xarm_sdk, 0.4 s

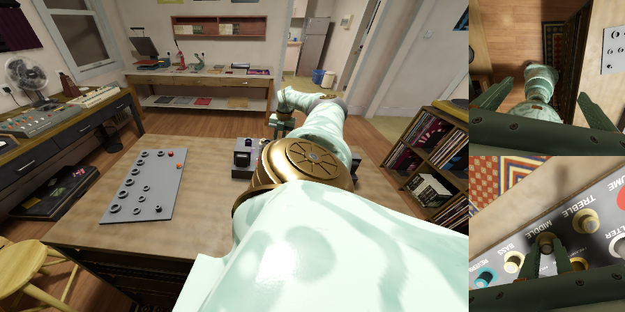R 86 -802 83, 0 -1 -100, -99 11 -1, 23. L 409 13 375, 0 0 -100, 0 -100 0, 110. Base. Head -72 39. Camera 75 -74 543, 24 -74 -63, -95 -31 0
right.set_servo_cartesian([86.4, -802.0, 83.3, -179.7, -0.4, -96.6])
right.set_gripper_position(179)
left.set_servo_cartesian([409.1, 12.7, 374.8, 179.9, -0.2, 0.0])
left.set_gripper_position(850)
base.move(0.0, 0.0, 0.0)
head.move(-72.0, 39.1)

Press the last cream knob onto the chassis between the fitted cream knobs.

right.set_servo_cartesian([86.1, -802.5, 85.2, -180.5, -0.8, -96.6])
right.set_gripper_position(279)
left.set_servo_cartesian([409.2, 13.0, 374.6, 179.9, -0.2, 0.0])
